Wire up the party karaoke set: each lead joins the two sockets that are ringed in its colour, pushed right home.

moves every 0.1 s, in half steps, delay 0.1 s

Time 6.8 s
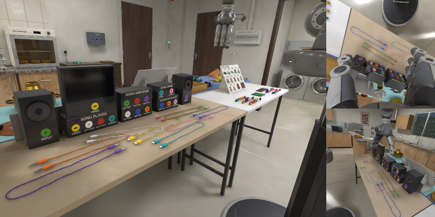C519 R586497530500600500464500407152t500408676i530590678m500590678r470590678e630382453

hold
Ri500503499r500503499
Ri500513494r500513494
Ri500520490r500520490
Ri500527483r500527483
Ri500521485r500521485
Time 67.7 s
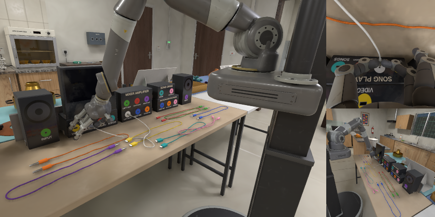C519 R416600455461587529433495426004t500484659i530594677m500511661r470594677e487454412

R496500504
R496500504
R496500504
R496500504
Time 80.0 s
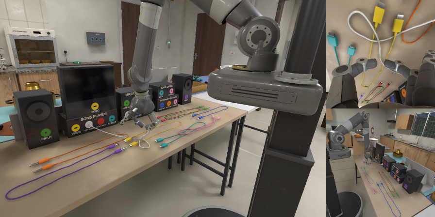C519 R479600457505598521412495547016t500479658i530620661m500519660r470623659e502437437

R500544500500494500500e466538474
R500538500
R498528502i500502498
R500518502
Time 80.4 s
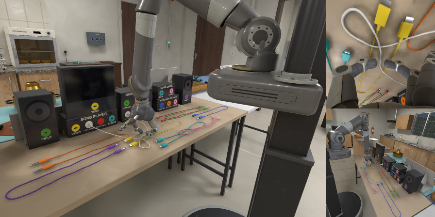C519 R479609457505598521410495543016t500479658i530623659m500519660r470623659e495444433

R500512500
Rt500503501i500502498m500496500r500502498
hold
Rt500503502m500496501
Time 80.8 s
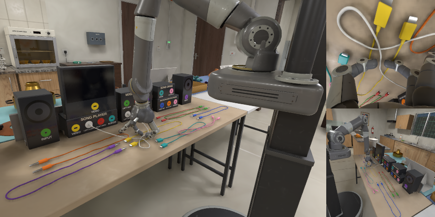C519 R479611457505598521410495543014t500481656i530623659m500518659r470623659e494446433

R498506500t500503502m500496501
Rm500496501
Rt500503501m500495500
Rt500503501m500495500
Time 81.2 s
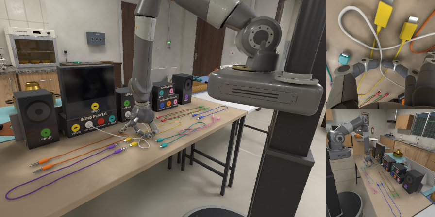C519 R480611457505598521410495543005t500484657i530622659m500513660r470622659e494446433

Rt500503501m500495500
Rt500503501m500496500
Rt500503501m500496500
Rt500498501m500495500
Rt500503499i500502498m500494497r500502498
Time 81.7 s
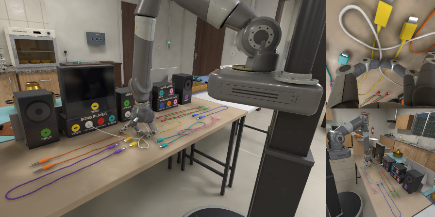C519 R479611457504598521410495543000t500487657i530622659m500508660r470622659e494446433

Rt500511494i500499501m500481488r500499501
Rt500519488i500495504m500472477r500495504
Rt500521486i500492506m500469474r500492506
Rt500520487i500491507r500491507
Rt500520487m500469475r500492506
Rr500492505
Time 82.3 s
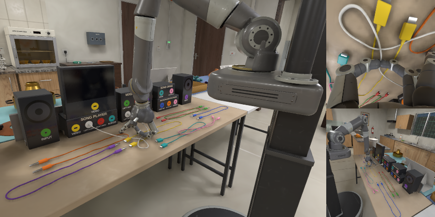C519 R479611457504598521410494543000t500488656i530620661m500506659r470614666e494446432

Ri500492506r500496503
R502506500500500500500r500496502
R504504500502500504500t500520487r500496502
R504496500506502508500i500492506m500468474r500498501
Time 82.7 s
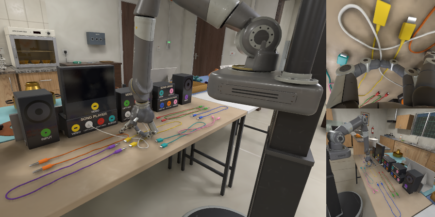C519 R479611457503598521410493543000t500488656i530618663m500506659r470607671e493446430

R510484505505504512500i500492506r500496502
R517472517499504516500t500520486i500492505r500495502
R522466531495500516500i500496503
R528468538493496512500i500498501r500495502
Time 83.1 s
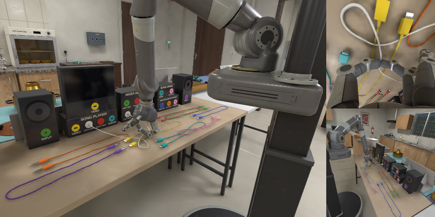C519 R481607459494597522412485545000t500488657i530608670m500506660r470602673e490448407

R534478542492490508500t500518488i500498501m500470477r500494503
R541488546492482506500t500517489i500499500m500472478
R541494546490478505500t500520487i500504497m500469475r500497501
R541498546490476503500t500521485m500467472
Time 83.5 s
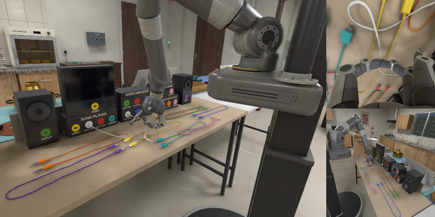C519 R488602468485598516410480538000t500488657i530601675m500506660r470595676e490449408

R541500548492474502500e502506578
R541502546492476502500
R539508546492478500500
R537516544494478500500
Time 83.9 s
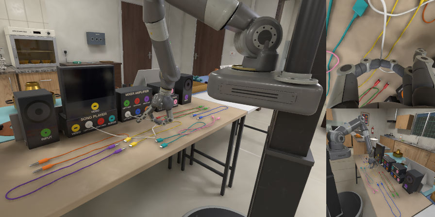C519 R497602478481598506404480522000t500489657i530601674m500507660r470594676e490450425

R528518536498482500500
R522516527500488500500
R513510513500494500500
R504504506
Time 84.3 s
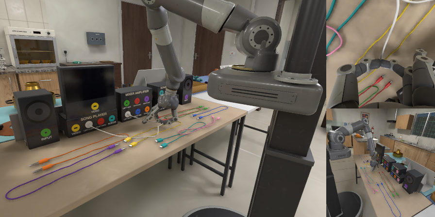C519 R503605485481598501402481509000t500489657i530601674m500507660r470594676e491455437

Rt500519487i500506496m500469475r500499501
R500500500t500516490i500504498m500473480r500495502
Rt500513492i500502499m500478485r500492503
R502498504500508500500t500510494i500503498m500482488r500495502
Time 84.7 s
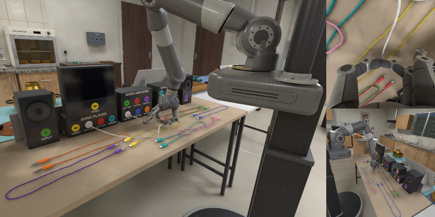C519 R504606486481598501402481508000t500488657i530602674m500507661r470593677e491456438

R503494510500518500500i500502498r500501500
R503490518500526498500i500503498m500482488r500504499
R503490524500530498500t500512492i500505497m500480486r500504498
R504496532500514500500t500514491m500477483r500503498
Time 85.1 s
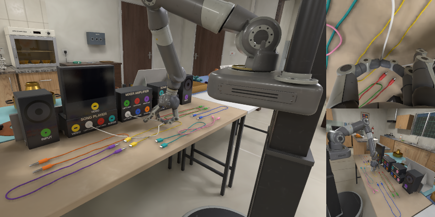C519 R504605489481598503404481520000t500488658i530601674m500507661r470591678e491455438

R504504536500490500500t500516489i500505497m500474480
R504506532500478500500t500515490i500502499m500476482r500501500
R501506522500480500500t500512492m500479485r500498501
R501502512500488500500t500514491m500477483r500499501
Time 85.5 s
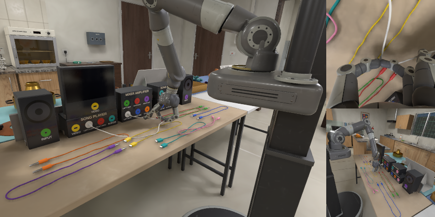C519 R505605496482598502404481519000t500488658i530607671m500507661r470594676e492456443

Rt500516489m500474480r500501500
R500500500500498500500t500515490m500476482r500500501
Rt500512493i500499501m500480487r500497501
Rt500510494i500499500m500482488r500498500
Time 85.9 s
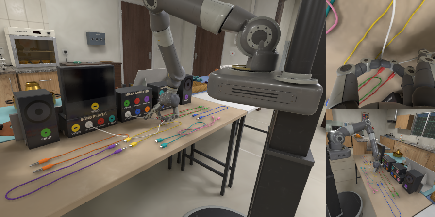C519 R505605497481598501403481513000t500488658i530607671m500507661r470594677e493457445

Rt500507495i500502498m500487491r500504498
Rt500497498i500511492m500501496r500517491
Rt500487500i500521484m500514498r500527484
Rt500486501m500517499r500519489
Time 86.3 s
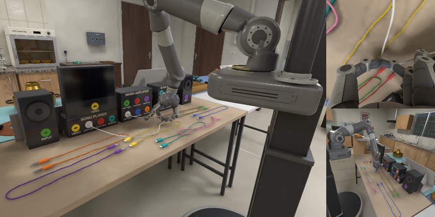C519 R505605497482598501403482513000t500487658i530605672m500508661r470597675e493457445

Rt500488501i500512490m500516501r500515490
Rt500494500i500507494m500508501r500510492
Ri500507494
Ri500508493
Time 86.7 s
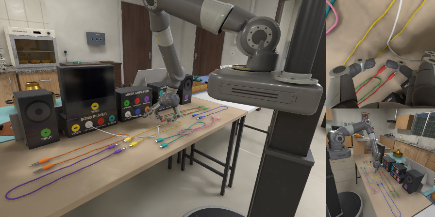C519 R505605497482598501403482513027t500474658i530618663m500524660r470622660e493457445

Ri500507494r500504497
Ri500504495
Rr500502498
Ri500503496
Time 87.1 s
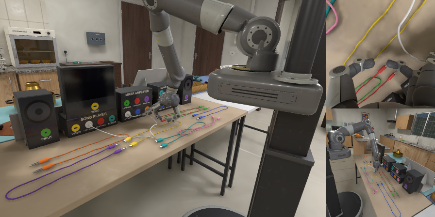C519 R505605497482598501403481513029t500473658i530625657m500525660r470624658e493457445

R500494500i500502498
R500486500
R500478498
R498472494
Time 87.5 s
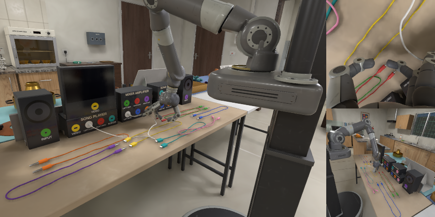C519 R505604497482598501403482513029t500473658i530622659m500525660r470625657e493455444

R493470486498510498500i500504496
R489472481494524494500i500505495
R485478479491530490500i500505494
R485482483489532491500i500504496
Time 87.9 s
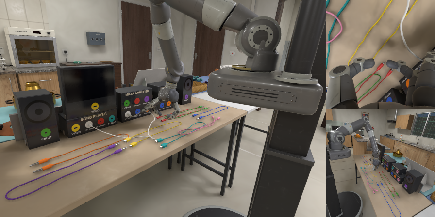C519 R504598494483599501404484522029t500473658i530622660m500525660r470625657e494450439

R487486485488534493500
R487488483488534493500
R485490483488534495500i500504497
R485490481488534497500i500503497e491508480
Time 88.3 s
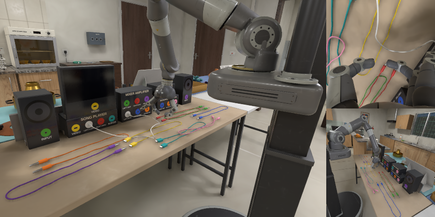C519 R501594490489599496412493546029t500473658i530622660m500525660r470625657e493448433

R485490481488534497500i500503497
R485492481488534497500i500501499
R483492481488534499500
R485492483490534501500
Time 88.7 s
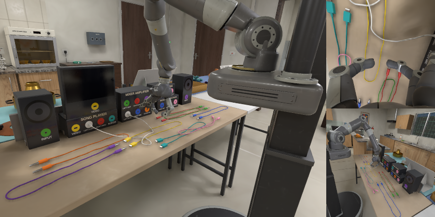C519 R497592486490599489427500569029t500473658i530625657m500525660r470625657e491450429

R485492483490534501500
R483492481490534501500
R483492481492534500500
R485494481492534502500e497500482
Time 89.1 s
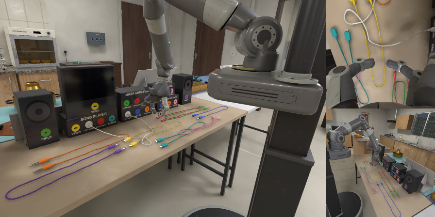C519 R494590481487598485448506585029t500473658i530625657m500525660r470625657e491449427

R485494481492536502500
R483494481494536502500
R483494481494534502500
R485496481496534502500
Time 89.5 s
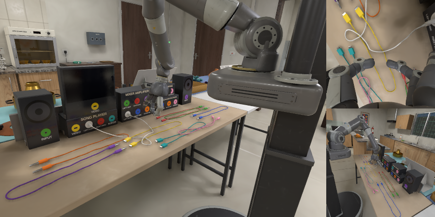C519 R490589477481597484473510596029t500473658i530625657m500525660r470625657e491449423

R485496481496536500500
R485496481496536500500
R483496481498536500500
R485496481498536500500
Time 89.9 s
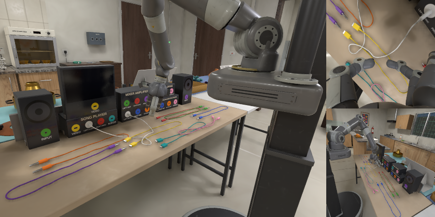C519 R486588473477596487501514599029t500473658i530625657m500525660r470625657e491448417

R485496481498534498500e498504458
R483496483498534498500
R485498483498536498500
R487498483498536498500
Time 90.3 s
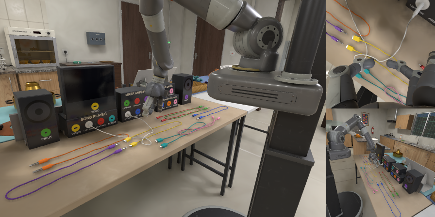C519 R482587469475596492528515595029t500473658i530625657m500525660r470625657e490448408

R485498483498534496500
R483498481498534496500
R485500481498534494500
R487500483498536494500
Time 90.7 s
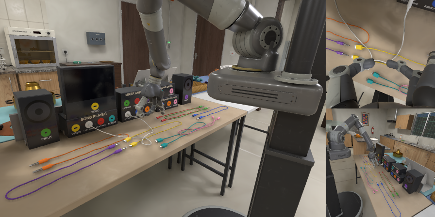C519 R479587465476597497553516583029t500473658i530625657m500525660r470625657e491448399

R485498485498536494500
R483498483496534494500e504510462
R485500483496534494500
R487500483496536494500
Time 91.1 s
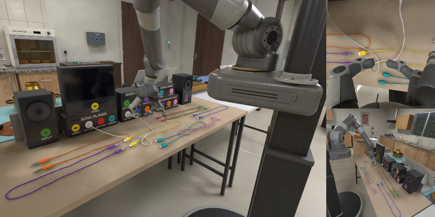C519 R476586461480598501575515565029t500473658i530625657m500525660r470625657e492449390

R487500485494534494500
R485500485494534494500
R485502485494534492500
R485502483492534492500
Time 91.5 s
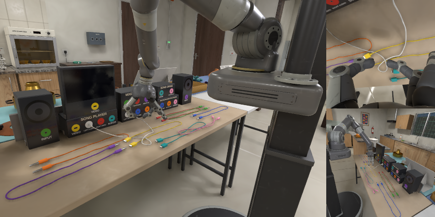C519 R473587458484599501588514545029t500473658i530625657m500525660r470625657e493451385

R489502489494524496500
hold
R502500500500502500500
hold
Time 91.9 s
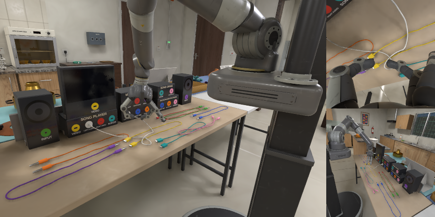C519 R471587455488599500596511525029t500473658i530625657m500525660r470625657e492453382

hold
R496500496498510498500
R489500489494524496500
R485502485490532495500
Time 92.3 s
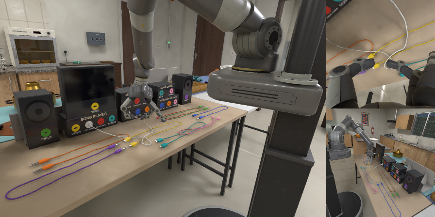C519 R471587455489599499597511521029t500473658i530625657m500525660r470625657e492453382

R485504485490534495500
R485504487490534495500
R487504485488534495500e492518496
R487504485488534497500
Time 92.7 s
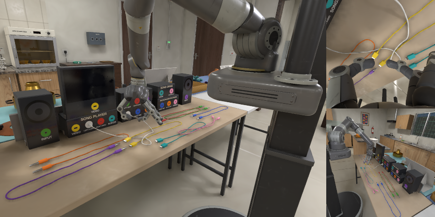C519 R467588451492600494600507495029t500473658i530625657m500525660r470625657e491456381

R487506485488532497500
R487508485488532497500
R487508487488534499500
R487510487486534501500
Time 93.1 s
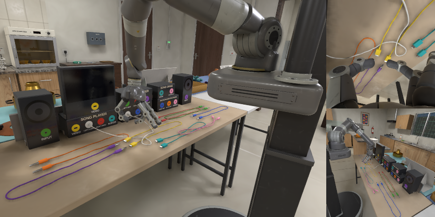C519 R465589448493599488596503472029t500473658i530625657m500525660r470625657e490460382

R489512487486532501500
R489516489488528501500
R489522489490522501500
R491520490494514500500
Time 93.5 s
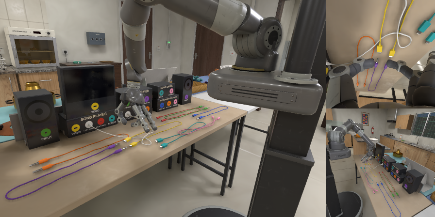C519 R462591445489597480586499448029t500473658i530625657m500525660r470625657e488462384

R496516496
R500510498
hold
hold
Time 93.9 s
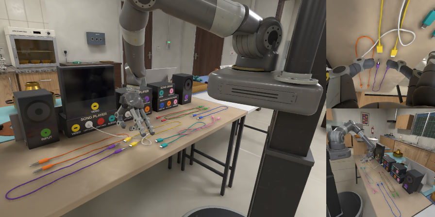C519 R461595443488597478581497441029t500473658i530625657m500525660r470625657e487465385

hold
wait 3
R500512502498496500500
R500528504498494500500
R500542506500492500500
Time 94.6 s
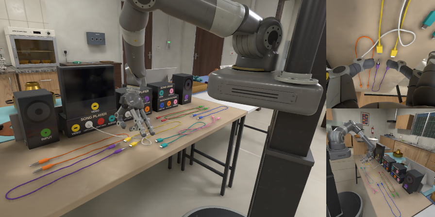C519 R461597443488597477582497442029t500473658i530625657m500525660r470625657e486465386

R498546502500492500500e487542511
R500540500
R500530502
R500520502
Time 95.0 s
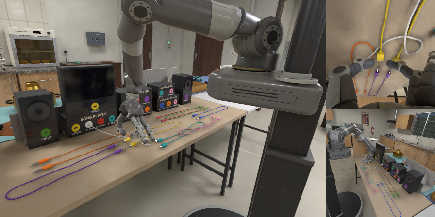C519 R461606444489597476584496446029t500473658i530625657m500525660r470625657e484473389

R500512500
hold
hold
R500500500t500504500m500496500
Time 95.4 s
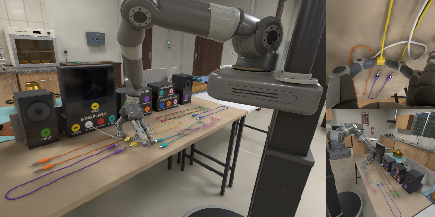C519 R460609444489597476584496446029t500473658i530625657m500525660r470625657e483475389

Rt500505500m500495500
Rm500495500
Rt500503500m500495500
Rt500503500m500495500
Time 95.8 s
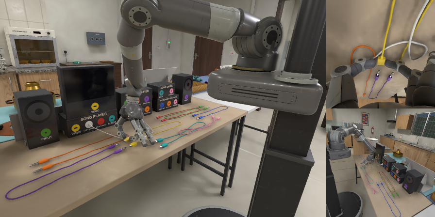C519 R460609444489597476584496446022t500476658i530625657m500521660r470625657e483475389

Rt500503500m500495500
Rt500504500m500495500
Rt500501499m500497499
Rt500504498i500496504m500493497r500495504
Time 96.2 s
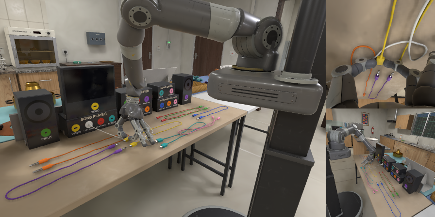C519 R460609444489597476584496446015t500478658i530625657m500517661r470625657e483475389

Ri500493506m500494497r500493506
R502502500i500494505r500493506
Rt500505498m500494497r500493505
Ri500496503m500493497r500494504
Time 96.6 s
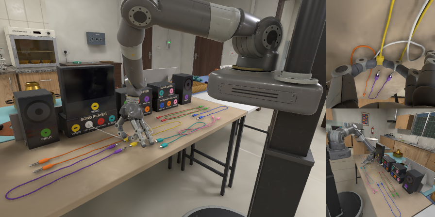C519 R460609444489597476584497446013t500478658i530619662m500515660r470619662e483475389

R502500500i500495504m500492496r500494504
R502488500496500494500t500506497i500494504r500495503
R500476500491502486500t500507497i500495504m500491495r500495504
R498466504489506485500i500495503m500490495r500495504
